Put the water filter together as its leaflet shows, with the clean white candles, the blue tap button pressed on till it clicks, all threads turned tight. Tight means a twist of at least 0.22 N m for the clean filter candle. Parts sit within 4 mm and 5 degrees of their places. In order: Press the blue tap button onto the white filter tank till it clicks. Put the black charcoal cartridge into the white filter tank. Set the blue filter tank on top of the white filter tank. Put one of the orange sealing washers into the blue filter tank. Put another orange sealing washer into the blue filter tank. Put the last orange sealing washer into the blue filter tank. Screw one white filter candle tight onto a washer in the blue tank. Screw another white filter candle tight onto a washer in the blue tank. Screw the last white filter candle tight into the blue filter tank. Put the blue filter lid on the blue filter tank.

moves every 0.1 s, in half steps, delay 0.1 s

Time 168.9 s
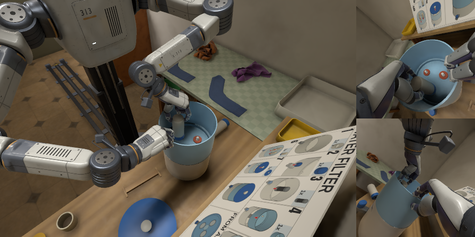C549 R487629338542582539560443556000t515538624i524553625m506553625r490543556l478542551e376590312 L497632364500600500400500509025t515482624i515427625m507456570r490460562l479460556e532559418

L502500499500596500500m500500497r500500497l500500498
L500500500500602500500e540464572
L499500498500602500500m500500497r500499497l500499498
L499502498500602500500e537468581
L500502500499602503500
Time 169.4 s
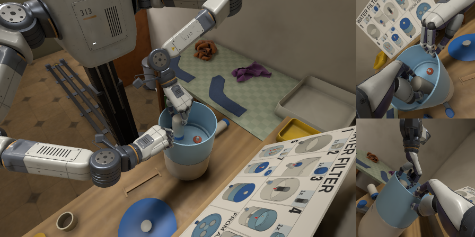C549 R487629338542582539560443556000t515538624i524553625m506553625r490543556l478542551e376589312 L497632364501600501447500585025t516482624i514427625m507456565r490459558l479459553e542549436

L498502501499602503500t500482496m500499498r500499499l500499499e514454557
L498502501499598503500
L499500498498566501500
L499500498498532501500t500484497i503518496r499499499
L500500500501516502500
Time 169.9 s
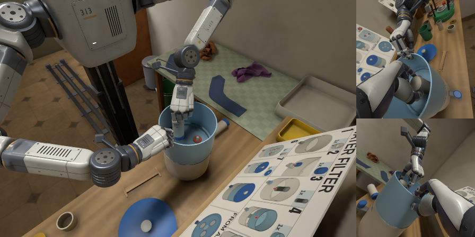C549 R487629338542582539560443556000t515538624i524553625m506553625r490543556l478542551e376590312 L496632364501600500522500597025t515481624i514427625m507455563r490458557l478458551e542537443

L500500500501514502500
L499500498500514500500
L499500498500514500500
Rt503519493m500490494 L500500500500514500500
L498502501500516500500
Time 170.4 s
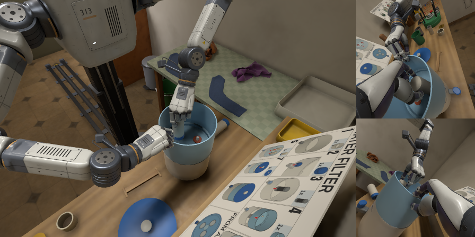C549 R487629338541582539560443556000t515538624i524553625m506553625r490543556l478542551e376590312 L496632364500600500536500593026t515482624i515427625m507455563r490458556l478458551e538530438

L500500500500516500500
Rm498492496 L502500496499512498500e492490491
L501500497499512498500e523534521
L501500502501516502500e532548532
Rm498491495 L501500502501518502500
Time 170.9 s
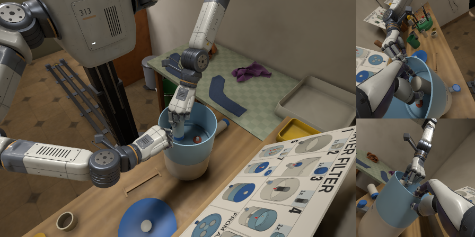C549 R487629338542582539560443556000t515538624i524553625m507553625r490543556l478542551e376590312 L496632363501600500548500588026t515482624i515427625m507455563r490458556l478458551e539531438

L498500501500524500500
L497502499500538500500e537596543
Rm500490494 L498502501500552500500e531616537
L499500503500558500500e517612520
L501502502500572500500e501596494
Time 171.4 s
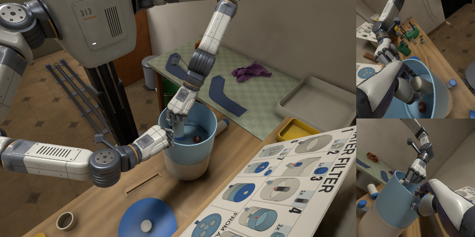C549 R487629338542582539560443556000t515538624i524553625m506553625r490543556l478542551e376590312 L496632364501600500574500567026t515482624i515427625m507455563r490458556l478458551e546555447

L500502500500590500500
L498500501500602500500
L498502501500606500500e467522417
L498502501500606500500
L500500500502604499500e455500413
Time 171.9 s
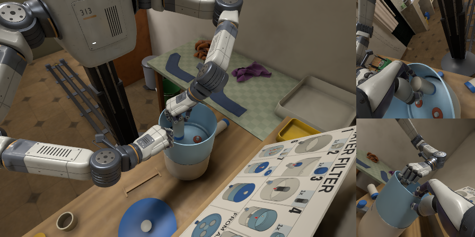C549 R487629338541582539560443556000t515538624i524553625m507553625r490543556l478542551e376590312 L496632364500600499599500485026t515482624i515427625m507455563r490458556l478458551e539567430

L500502500502602499500e451486415
L500502500501604497500e451478425
L501500502501604497500
L501500502501604497500e457478447
L503500501501590497500
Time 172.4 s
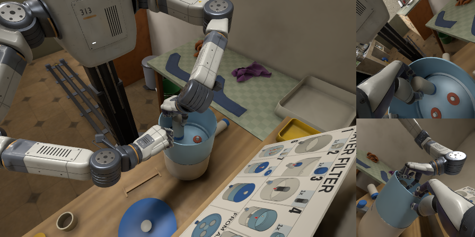C549 R487629338542582539560443556000t515538624i524553625m507553625r490543556l478542551e376590312 L496632364498600500544500410026t515482624i515428625m507455563r490458556l478458551e527563412

L502500499501568497500
L502500499500542496500
L503500501500518496500
L500500500
hold
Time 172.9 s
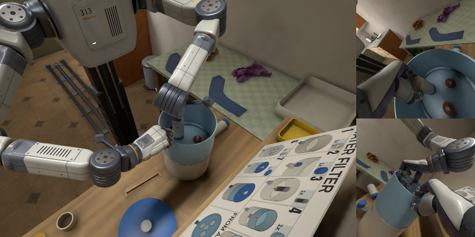C549 R487629338542582539560443556000t515538624i524554625m507553625r490543556l478542551e376590312 L496632364500600500501500400026t515482624i515428625m507455563r490458556l478458551e524561408

Lt501484497i502515497
L502500499t500493499i501507499
L502498499500498500500t500501500i500499500
L502498499500484500500t500503500i500498500
L502498499500466500500t500505500i500496500e509500511
L502500499500438500500t500506500i500493500m500501504r500502502l500501501
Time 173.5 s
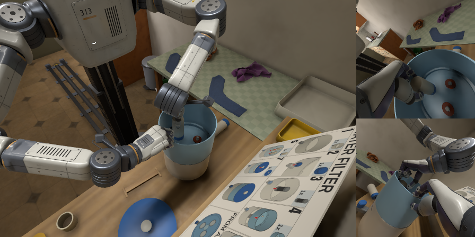C549 R487629338542582539560443556000t515538624i524554625m507553625r490543556l478542551e376589312 L496632364500600500509500400030t515484624i515425625m507455563r490458556l478458551e525562409

L500500500500412500500t500504500i500493500m500501506r500502506l501502505e531512535
L500500500500398500500t500501500i500496500m500500506l500501503
Ri497491497 L502498499498392501500i500499500m500500506l501502504e549508564
L500498500498392501500m500500505r500500502l501502503
L501498502498392501500r500500502e551498586
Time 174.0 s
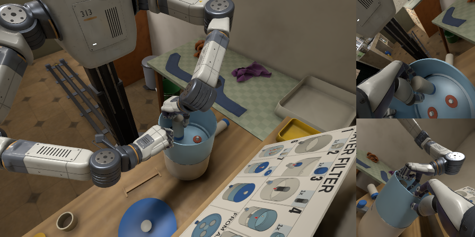C549 R487629338542582539560443556001t515538624i524554625m507553625r490543556l478542551e376590312 L497632364501600500582500443036t515488624i515418625m507456571r490460562l478461556e536564423

L499500503498392501500m500500502r500500502l500500502
L500498500498392501500r500500502e541486588
L500500500498392501500r500500502
L500498500498394501500l500499501e525454570
L498498501498412501500
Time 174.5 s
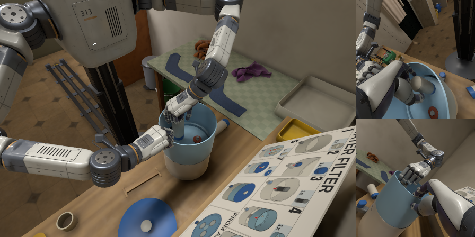C549 R487629338542582539560443557001t515538624i523554626m507553625r490543556l478542551e376590312 L497632364501600501591499541036t515488624i515418625m507456574r490460565l478461559e546558445

L497498499497438499500e503440520
L497500499497452499500
L500498500500456500500
L501498502500456500500e491448494
L499500503500454500500e497482499
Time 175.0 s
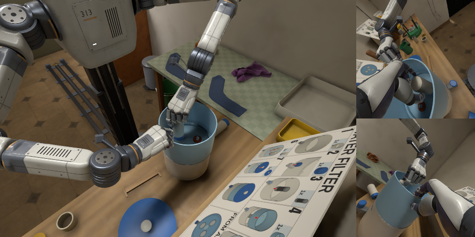C549 R487629338542582539560443557001t515538624i523554626m507553625r490543556l478542551e376590312 L497632364500600500556499583036t515488624i515418625m507456574r490460566l478461559e545543446

L498500501500454500500e508528514
L499500498500454500500
L503500498500452500500
L502500499500444500500
L500500500500424500500
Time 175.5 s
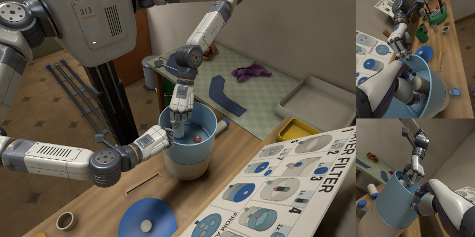C549 R487629338542582539560443556001t515538624i523554626m507553625r490543556l478542551e376589313 L497632364500600501515499599036t515488624i515418625m507456574r490460566l478461559e547553449

Re500504500 L499500498499408498500e490550461
L499498498499398498500
L501498497499394498500e467536414
L499500498502392499500
L497502499502392499500e454532408
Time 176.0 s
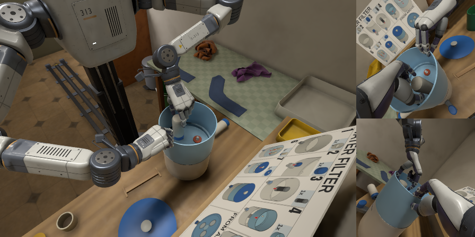C549 R487629338542582539560443557001t515538624i523554626m507553625r490543556l478542551e376590312 L497631364500600499431500572036t515488624i515418625m507456574r490460566l478461559e541566433

L498502501502394499500e451502410
L498500501502400499500e450472416
Rt504518493i499492497 L500498500503422498500e459478438
L500498500504448500500e476484465
L499500503503472501500e484484479
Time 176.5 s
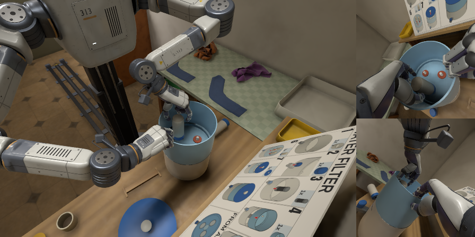C549 R487629338542582539560443556001t515538624i524554626m507553625r490543556l478542551e376590312 L497631364500600499400500495036t515488624i515418625m507456574r490460566l478461559e530563415

L500500500502486499500
Le497494495
L500500500
hold
hold
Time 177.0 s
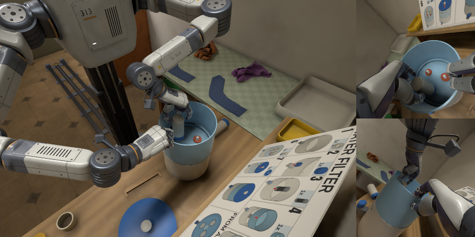C549 R487629338542582539560443556001t515538624i524554626m507553625r490543556l478542551e376590312 L497631364501600500401501485036t515488624i515418625m507456574r490460566l478461559e529562414

hold
Le503516505
Le503534508
L500502500t500495500i500505500e504538510
L498504501e503530508
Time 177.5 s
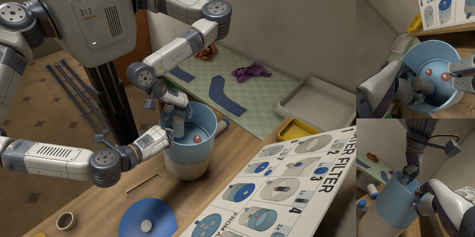C549 R487629338542582539560443556001t515538624i524554626m507553625r490543556l478542551e376590312 L497631364500600500401500485035t515487624i515419625m507456574r490460566l478461559e529567415

L499504503i500505500e503524508
L501504502t500496500i500505500e500516504
Li500505500
L500502500t500501500i500505500
L500502500t501497500i501503500
L500504500t501490499i501509499m500500498r500500498l501500498
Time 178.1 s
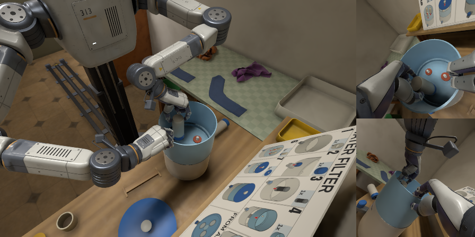C549 R487629338542582539560443556001t515538624i524554626m507553625r490543556l478542551e376590312 L497632364501600500401501485028t515484624i515426626m507456574r490460566l478461559e530571416

Lt502483497i502515497m500500497r500500497
L500502500498508501500t502482497i502516496m500500497l501500497
L500502500498520501500t501481497i502518496m500500497r500500497
L500502500500540500500m500500497r500500497l501500498
L499502498500562500500m500500497l500500498
